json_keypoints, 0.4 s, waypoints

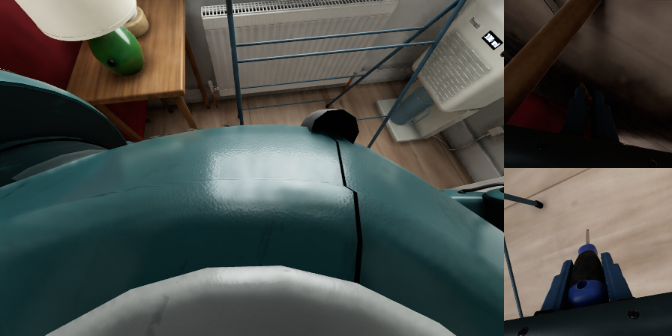R 342 -307 206, 30 -36 -88, -92 -36 -16, 33. L 223 601 116, -8 74 -66, -86 -39 -33, 9. Base. Head 18 69. Camera 82 17 918, 34 11 -93, 31 -95 0
{"right": {"points": [306.8, -263.3, 311.9, 366.5, -297.2, 210.0, 318.4, -316.3, 201.7]}, "left": {"points": [232.9, 512.1, 195.9, 210.6, 595.8, 111.7, 235.0, 607.0, 121.1]}, "base": [0.0, 0.0, 0.000], "head": [0.313, 1.200]}

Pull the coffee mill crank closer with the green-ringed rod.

{"right": {"points": [306.8, -263.3, 312.1, 351.6, -303.1, 207.7, 333.3, -310.4, 204.5]}, "left": {"points": [226.5, 514.7, 194.3, 208.1, 600.9, 112.3, 225.7, 608.1, 118.4]}, "base": [0.0, -0.2, 0.000], "head": [0.314, 1.200]}
